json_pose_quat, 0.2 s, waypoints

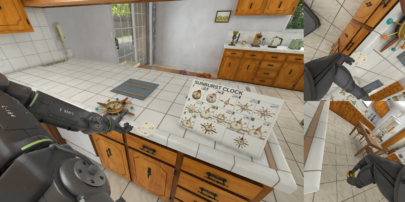R 741 -202 107, 0 0 -100, 95 -32 0, 8, tips 15 26 105, 13 55 106, 5 38 53, -9 36 47, -18 35 42. L 358 512 141, 98 19 0, -2 13 99, 81, tips 13 11 103, 20 -89 104, 5 -90 105, -8 -34 55, -18 -33 50. Base. Head 48 33. Camera 113 68 571, 57 62 -54, 74 -67 0
{"right": {"position": [0.741, -0.202, 0.107], "rotation": [0.000, -0.811, -0.585, 0.000], "gripper": 0.008, "thumb": [0.015, 0.026, 0.105], "index": [0.013, 0.055, 0.106], "middle": [0.005, 0.038, 0.053], "ring": [-0.009, 0.036, 0.047], "little": [-0.018, 0.035, 0.042]}, "left": {"position": [0.358, 0.512, 0.141], "rotation": [0.484, 0.415, 0.574, 0.514], "gripper": 0.081, "thumb": [0.013, 0.011, 0.103], "index": [0.020, -0.089, 0.104], "middle": [0.005, -0.090, 0.105], "ring": [-0.008, -0.034, 0.055], "little": [-0.018, -0.033, 0.050]}, "base": [0.000, 0.000, 0.000], "head": [0.832, 0.571]}

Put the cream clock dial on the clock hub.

{"right": {"position": [0.742, -0.202, 0.107], "rotation": [0.000, -0.811, -0.585, -0.001], "gripper": 0.000, "thumb": [0.016, 0.041, 0.100], "index": [0.015, 0.039, 0.101], "ring": [-0.008, 0.034, 0.048]}, "left": {"position": [0.348, 0.505, 0.133], "rotation": [0.475, 0.490, 0.527, 0.507], "thumb": [0.013, 0.010, 0.103], "middle": [0.005, -0.090, 0.106], "little": [-0.018, -0.033, 0.049]}, "base": [0.000, -0.001, 0.001], "head": [0.816, 0.574]}
